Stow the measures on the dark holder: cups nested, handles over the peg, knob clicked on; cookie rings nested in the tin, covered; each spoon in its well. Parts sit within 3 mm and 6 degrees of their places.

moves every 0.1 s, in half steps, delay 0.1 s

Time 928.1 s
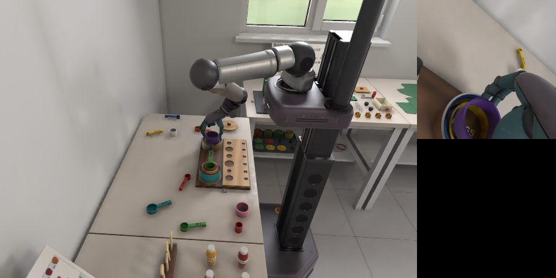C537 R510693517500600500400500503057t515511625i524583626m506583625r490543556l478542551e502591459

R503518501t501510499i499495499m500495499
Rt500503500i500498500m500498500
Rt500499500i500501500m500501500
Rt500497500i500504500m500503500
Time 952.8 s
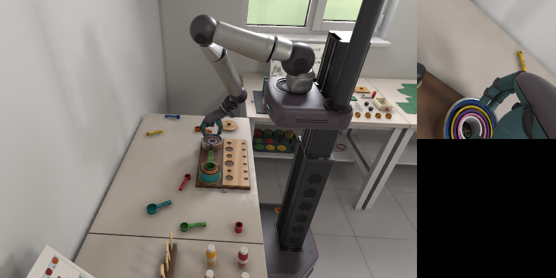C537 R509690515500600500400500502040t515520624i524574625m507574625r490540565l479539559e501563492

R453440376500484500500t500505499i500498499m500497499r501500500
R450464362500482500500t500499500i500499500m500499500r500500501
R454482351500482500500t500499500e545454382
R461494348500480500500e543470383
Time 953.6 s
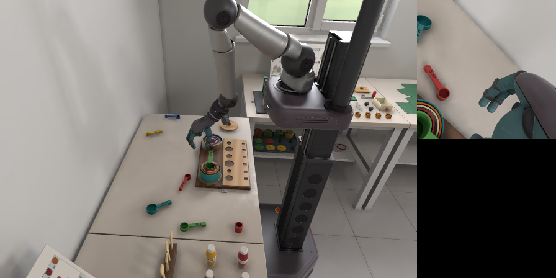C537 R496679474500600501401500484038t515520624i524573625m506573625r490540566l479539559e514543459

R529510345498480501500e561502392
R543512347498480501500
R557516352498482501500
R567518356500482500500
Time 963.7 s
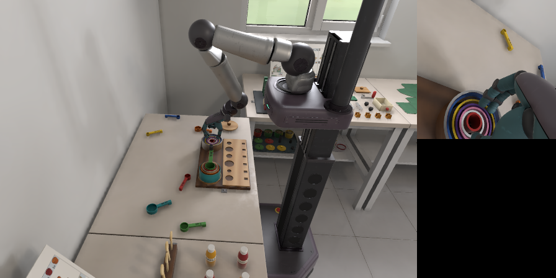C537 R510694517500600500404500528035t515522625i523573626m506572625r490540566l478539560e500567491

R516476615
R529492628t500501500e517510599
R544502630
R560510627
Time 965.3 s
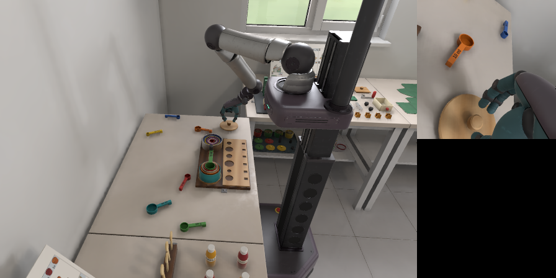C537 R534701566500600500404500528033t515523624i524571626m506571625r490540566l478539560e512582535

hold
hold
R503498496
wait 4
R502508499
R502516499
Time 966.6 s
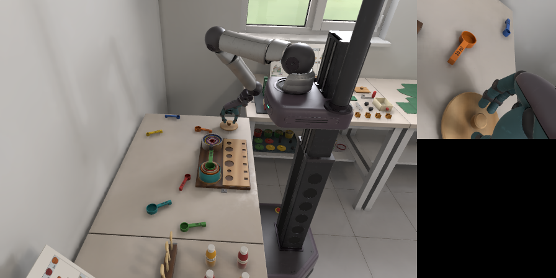C537 R534703565500600500404500529033t515523624i524571626m506571625r490540566l478539560e513585535

R502510499t501506499i500496499m500497499r500500499l500500499
Rt500499500i500501500m500501500r500501500l500500501
Rt500499500i500500501m500500501
Rt500502501i500497501m500497501r500500501
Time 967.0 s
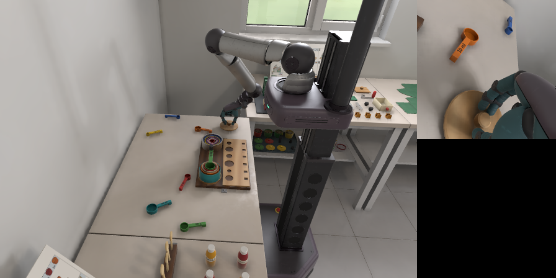C537 R534706565500600500404500529025t515528624i524567625m506568625r490540565l479539559e513587536

hold
Rt500504500i500493499m500494499
Rt500505500i500493500m500494500
Rt500505500i500494500m500495500l500500499
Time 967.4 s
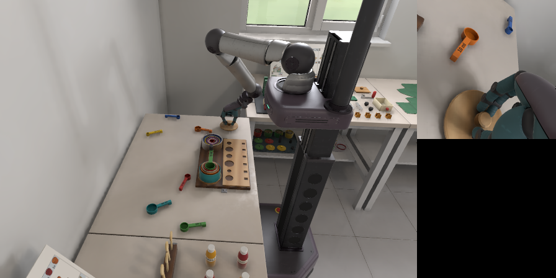C537 R534706565500600500404500529020t515530625i524564626m506565625r490540566l479539560e513587536

Rt500501500i500499500m500500499
Rt500508497i499497498m500498498r500500499
Rt501515495i499494497m500494497r500500497l501500497
R502496499t502519494i498491497m500492497
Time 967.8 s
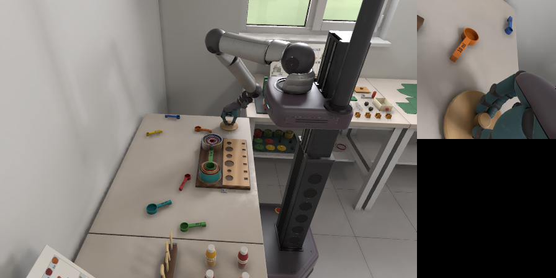C537 R534706565500600500404500529016t515531625i524561626m506563625r490540566l479539559e513587536

R499482498t502517494m499491497r500500497
R495464494t502517494i498490497r500500497l501501497
R484442481r500500497e483446470
R470426466r500500497e476430452
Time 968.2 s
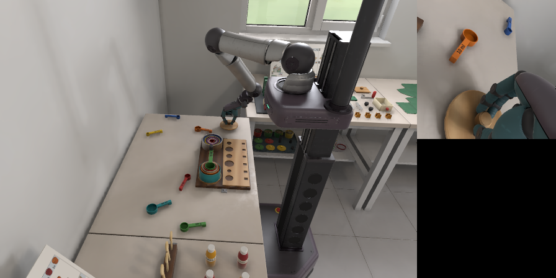C537 R534704565500600500404500529014t515533624i523561626m506562625r490540562l479539556e513585535

R450420444r500500497l500500498e466414426
R434424425
R426434407r500501497l500500498
R422446396
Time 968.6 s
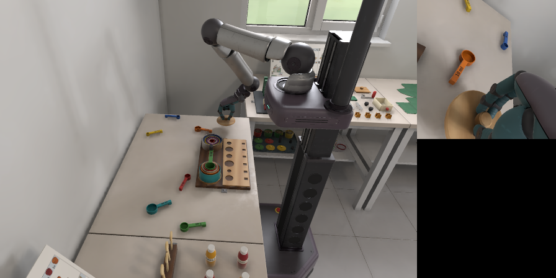C537 R527693559500600500404500529014t515533624i523561625m505562625r491540559l479540553e508574526

R428460384
R434472374r499501499l500501499e479444381
R449486369e480460383
R463496366e483478384
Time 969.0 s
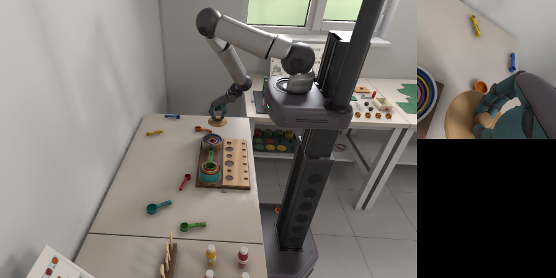C537 R516686542500600500404499529014t515533624i523561625m505562625r490541557l479540552e504562510

R479510376t501517494r500502499l500501500e484498399
R490522393e485514414
R497530421
R501532448
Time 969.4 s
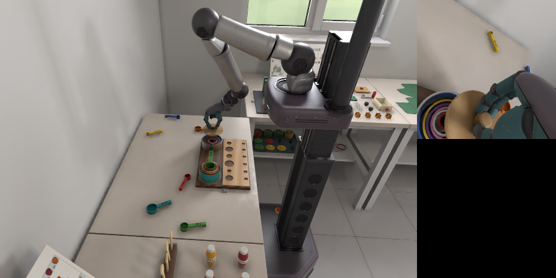C537 R511687523500600500404500529014t515533624i523561625m505562625r490543556l478541551e502560494

R502524472
hold
hold
hold
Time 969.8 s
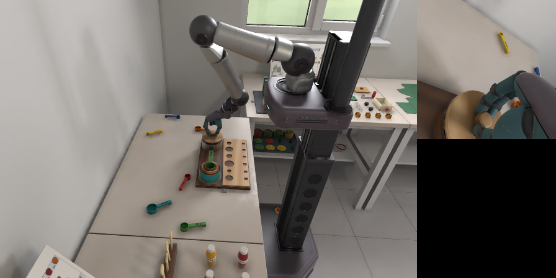C537 R510691517500600500404500529014t515533624i523561625m505562625r490543556l478541551e500565489

hold
hold
hold
R501500502
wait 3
R503502501501500502500
R504504500503500505500
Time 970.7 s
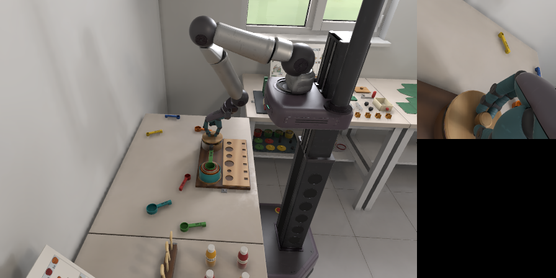C537 R510691517500600500404500529014t515533624i523561625m505562625r490543556l478541551e500565489

R504510500
R502514499
R502514499
R500512500
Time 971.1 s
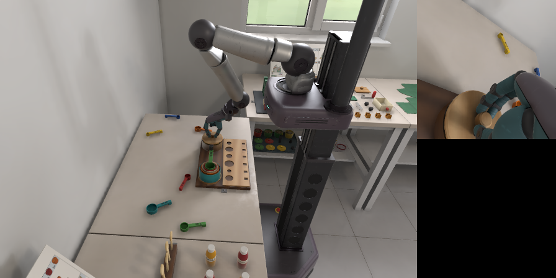C537 R510693517498600501404497528014t515533624i523561625m505562625r490543556l478541551e499568489

hold
hold
hold
R503500501
hold
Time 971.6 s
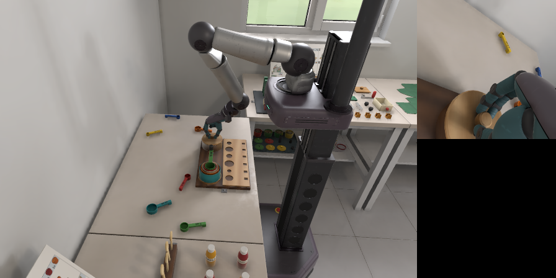C537 R510694516497600501404497529014t515533624i523561625m505562625r490543556l478541551e499570489

hold
Rt501508498i499495498m500495498
Rt501500500i500500501m500499500
Rt500498500i500502500m500502500
Rt500497500i500504500m500505500
Rt500493500i500510499m500509500r500499502l500499502
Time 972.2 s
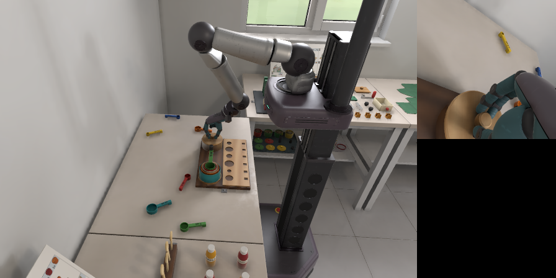C537 R510694517497600502404497529017t515531624i524562626m505563625r490543556l478541551e499570489

Rt500492500m500507500r500500504l500499504
Rt500495500i500505500m501503500r500499504l500499503
Rr500497504l501499505
R503490501r500498504
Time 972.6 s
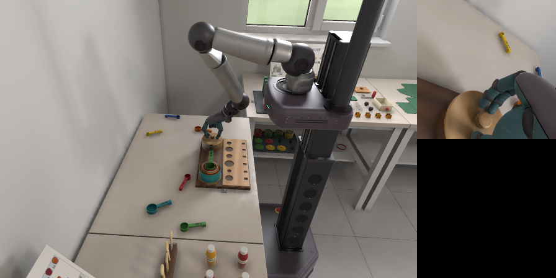C537 R510694517497600502404497529033t515523624i524571625m506571625r490542560l478540554e499570489

R503472501r500499505l501499504
R495450509500506500500l500500502
R483430524500514500500
R461432548500528500500t500503500i500498500m500499500
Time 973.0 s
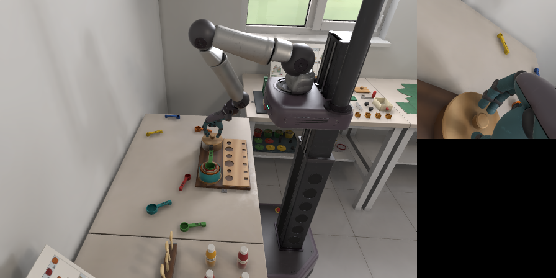C537 R510691517497600502404497529032t515523624i524570625m506570625r490540565l479539559e500566489

R438450577498544501500t501508499i500496499m500496499r500500499l500500499
R421474597498556501500t500503500i500498500m500499500r500500501l500499500
R410490611498562501500t501509498i500495499m500495499r500500499l500500499e516464519
R404500614497566499500t500501500i500499500m500499500r500500501l500500501e507484510
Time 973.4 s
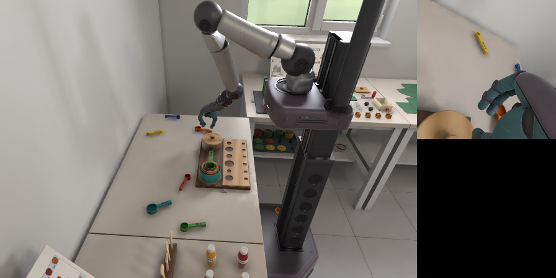C537 R503683526497600502411497546024t515528624i524568625m506568625r490540565l478539559e504553491

R403504615497566499500t500497501m500500501
R403508615500568500500t499495501i500502501
R403510616500566500500
R405514616500566500500
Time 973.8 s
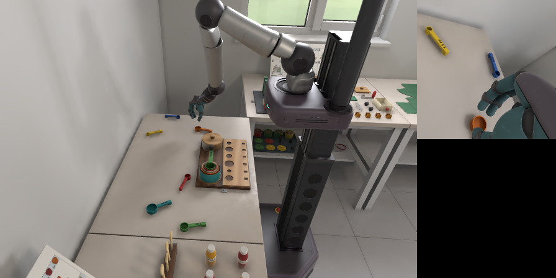C537 R488684543498600501432498573024t515527624i524567625m506567625r490540566l478539560e505551493

R404518614500566500500
R404524614500566500500
R403528612500566500500
R402534608500564500500
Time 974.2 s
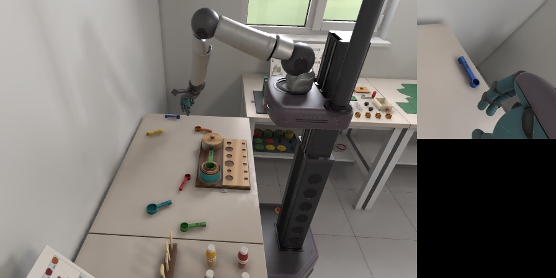C537 R474686562499600501462499592026t515526624i524567626m506567626r490540566l478539560e501561490

R404540605500562500500
R411548595500556500500
R425556584500550500500
R445560560500538500500
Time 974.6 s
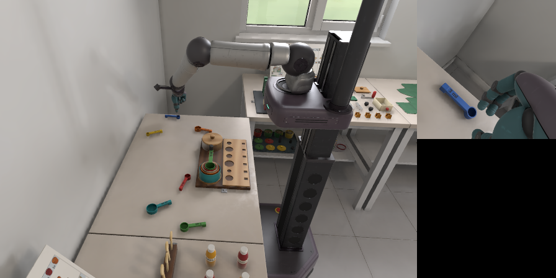C537 R459692578499600500494500600026t515526624i524567626m506567626r490540566l478539560e497586490

R466556539500526500500
R483544520500514500500
R493526508
hold
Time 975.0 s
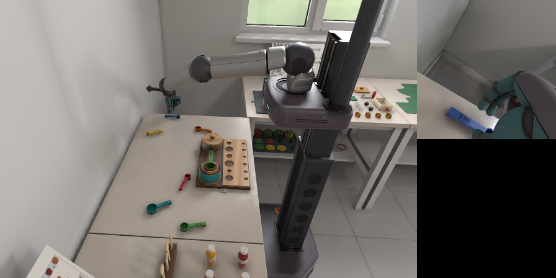C537 R451701586500600500511500599026t515526624i524567626m506567626r490540566l478539560e500604499

hold
hold
hold
R500508500
R500516500t500504501i500495500m500495500
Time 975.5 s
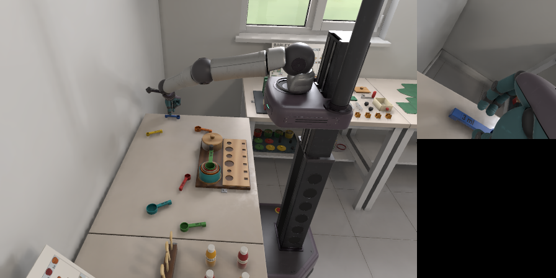C537 R451702587500600500512500599026t515526624i524567626m506567626r490540566l478539560e500606501

R500528500t500504499i500497499m500497499l501500499
R502532499t500504500i500496500m500496500l501500500
R502530499t500504499i500497499m500498499
R502520499t500503500i500496500m500496500
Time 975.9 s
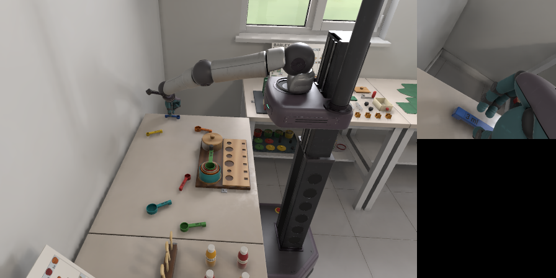C537 R451706587500600500512500599019t515530624i524564625m506564625r490540566l479539559e501609502

Rt500503500i500495500m500495500
Rt500503500
R503500501t500503500i500496500m500496500
Rt500501500i500499500m500499500
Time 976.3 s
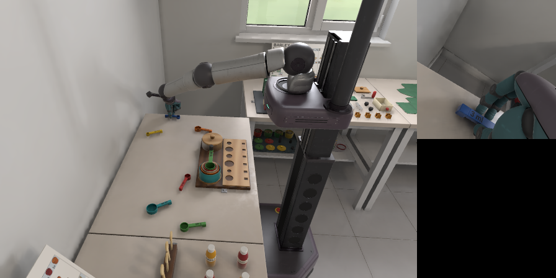C537 R451708587500600500512500599011t515533624i524559626m506559625r490540566l479539560e502611503

Rt500504499i499498499m500498499r500500499l500500499
Rt501509497i499496498m499496498r500500497l500500497
Rt501511496i499495498
R502496499t501511497m500495498r500500497l501500497
R505480497502498499500i499494498r500500497l501501498
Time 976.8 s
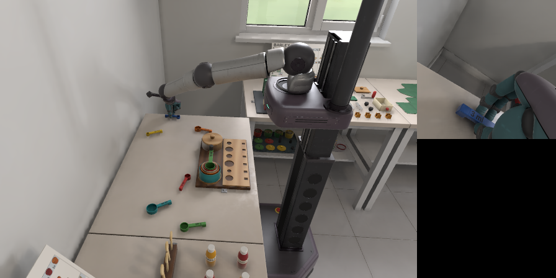C537 R451709587500600500512500599008t515535624i523558625m506558625r490540563l479539557e502611504

R510460493500492500500r500500497l501501498
R526444481500474500500m499494498r500500497l500500498
R546438466500456500500
R570442452500434500500r500501497l500500498
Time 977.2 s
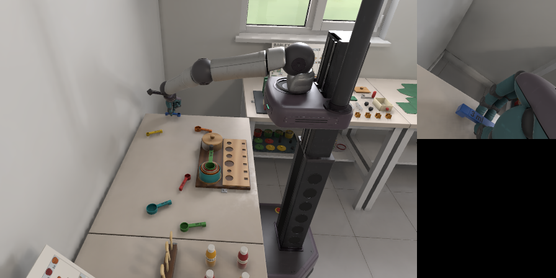C537 R452703586500600500506500600008t515535624i523558625m506558625r490540560l479540554e500606500

R588448439501418497500
R601458428501408497500
R602464421501402497500i499495499r499501498l500501499e558308641
R598468418500398500500e585336668
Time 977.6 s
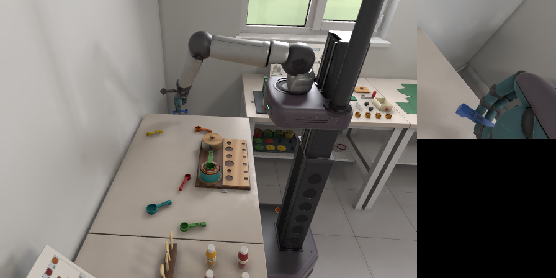C537 R465696578501600500466500594008t515535624i523558625m506557625r491541558l479540552e498580499

R593468417498396501500
R591470417496396502500r500502499l500501499
R592472419496396502500
R595476422496396502500
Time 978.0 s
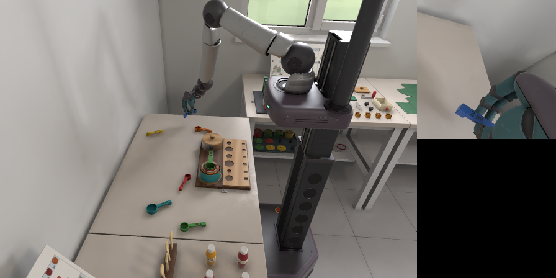C537 R480691567502600501423500564008t515535624i523558626m506557625r490543556l478542551e511558523

R601480424496398502500e598464604
R603484425496398502500e585476583
R604488427496398500500
R604490427497398499500
